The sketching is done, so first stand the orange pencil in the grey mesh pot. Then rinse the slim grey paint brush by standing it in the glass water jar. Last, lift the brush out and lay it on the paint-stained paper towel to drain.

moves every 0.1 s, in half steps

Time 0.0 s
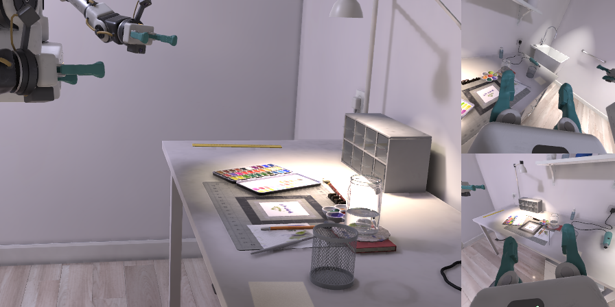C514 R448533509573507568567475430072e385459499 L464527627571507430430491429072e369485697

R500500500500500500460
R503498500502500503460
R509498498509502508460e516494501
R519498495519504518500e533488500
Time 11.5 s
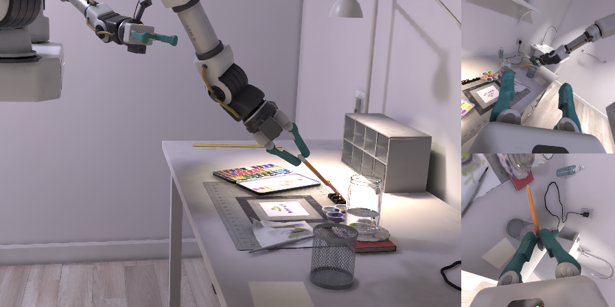C514 R542573542574567491567427513006e459475530 L464527627571507430430491429072e368484697

R520452424440460510500
R519460430441460512500
R516472438440460513500
R513482447443460514500
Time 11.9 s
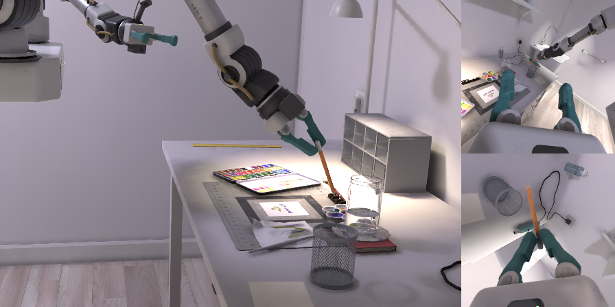C514 R546565528572567484561448560006e458470537 L464527627571507430430491429072e368484697

R508494458448464514500
R507504470455470514500
R504510479469478509500
R502512489481488505500
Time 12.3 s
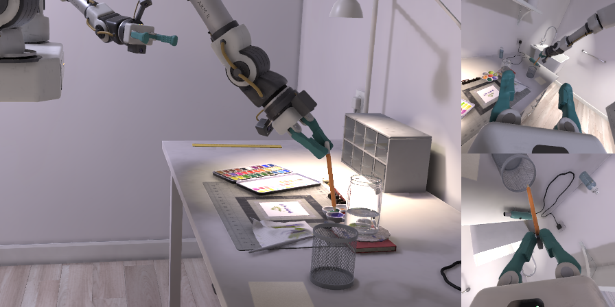C514 R548565521570568478548477584006e460472543 L465527627571507430430491429072e368484697

R498508494
hold
R497500500500500500500
hold
hold
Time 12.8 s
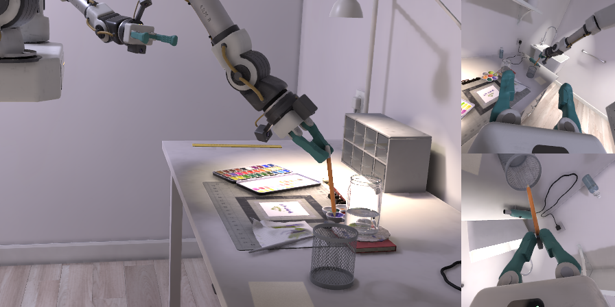C514 R548567520570567477547480586006e460474544 L464527627571507430430491429072e368484697

hold
R498510501
R500526500
R506550501
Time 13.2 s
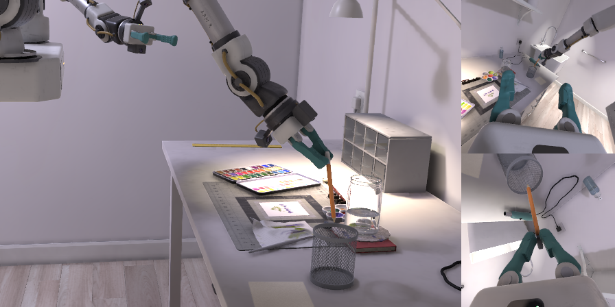C514 R549571521570568477547480586006e461476544 L464527627571507430430491429072e368484697

R510572500
R511588502
R511592502
R508576501
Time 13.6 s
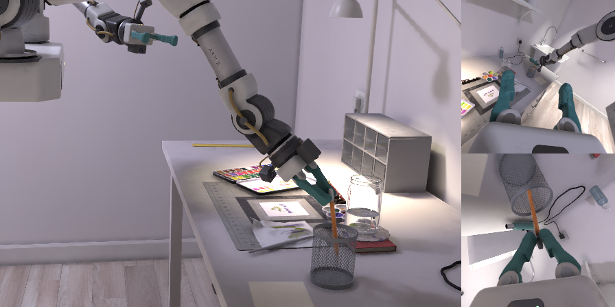C514 R551586521570568477547480586006e467490543 L465527627571507430430491429072e368484697

R506554501
R501536502
R501524502
hold
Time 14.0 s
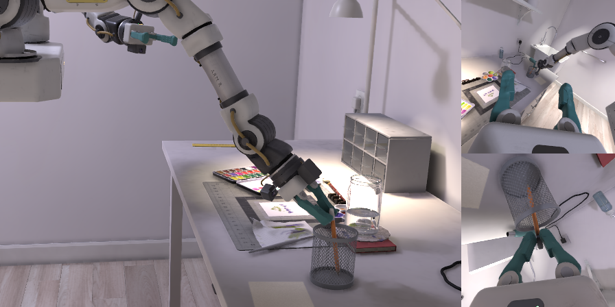C514 R553596521570568477547480586006e468499543 L464527627571507430430491429072e368484697

hold
R497498500
hold
hold
R497498500500500500518
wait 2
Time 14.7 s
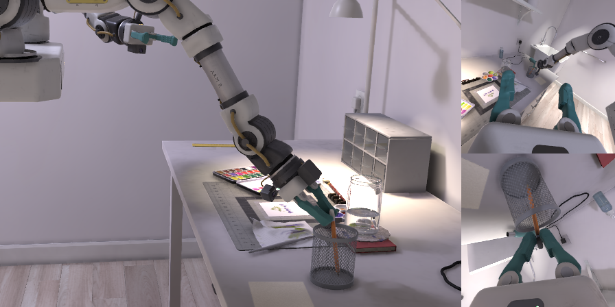C514 R553596521570568477547480586012e468500543 L464527627571507430430491429072e368484697

hold
hold
hold
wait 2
R491490502
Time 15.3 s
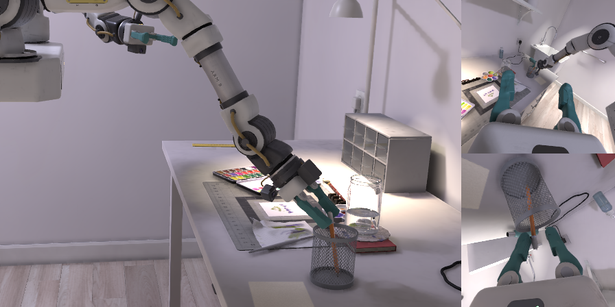C514 R553596521570568477547480586024e468500543 L465527627571507430430491429072e368484697

R481482505502500499488
R469470509508504497500
R461466512518510494500
R459470516534516492500
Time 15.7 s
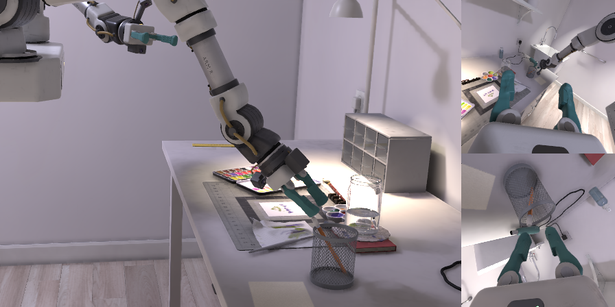C514 R547591523571567479549475583024e467491540 L465527627571507430430491429072e368484697

R461480518547522489500
R459490519557528486500
R455494524563530487500
R451500528568532491500
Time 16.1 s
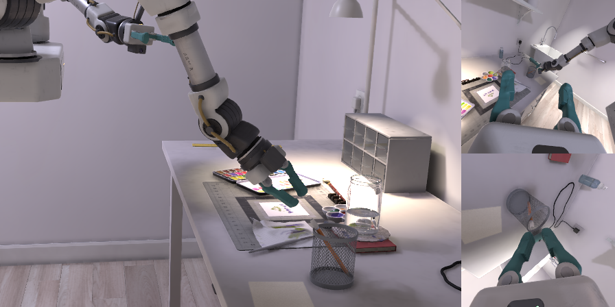C514 R537589528574567492560440553012e462486524 L465527627571507430430491429072e368484697

R449506529568532493500
R446514528568532496500
R445520530568530501500
R447524530568530503500
